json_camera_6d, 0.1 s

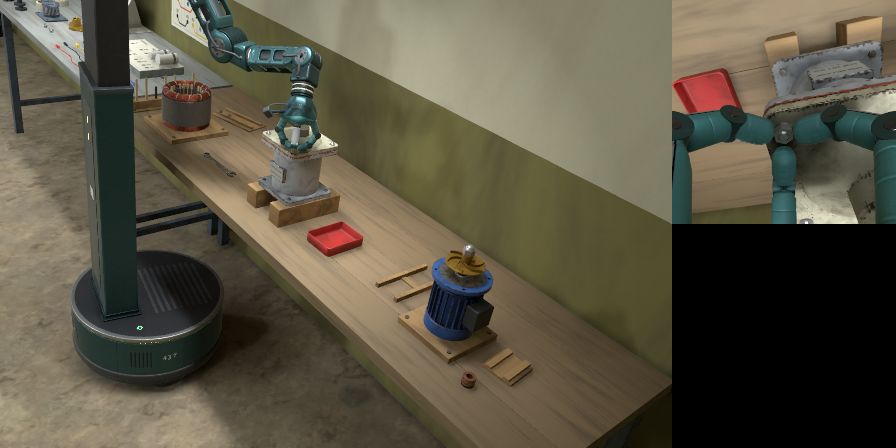R -111 -198 1806, -14 85 52, 6 -51 86, 17, tips 0 -17 136, 15 9 136, -14 8 136. Base. Camera 986, 13 -85 -51
{"arm": {"position": [-0.111, -0.198, 1.806], "rotation": [-0.989, -0.147, -0.019, 0.061, -0.514, 0.856], "gripper": 0.017, "thumb": [0.000, -0.017, 0.136], "index": [0.015, 0.009, 0.136], "middle": [-0.014, 0.008, 0.136]}, "base": [0.000, 0.000, 0.000]}

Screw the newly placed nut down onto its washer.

{"arm": {"position": [-0.112, -0.198, 1.805], "rotation": [-0.905, 0.107, -0.412, -0.404, -0.519, 0.754], "gripper": 0.017, "thumb": [0.000, -0.018, 0.136], "index": [0.015, 0.008, 0.136], "middle": [-0.014, 0.008, 0.136]}, "base": [0.000, 0.000, 0.000]}
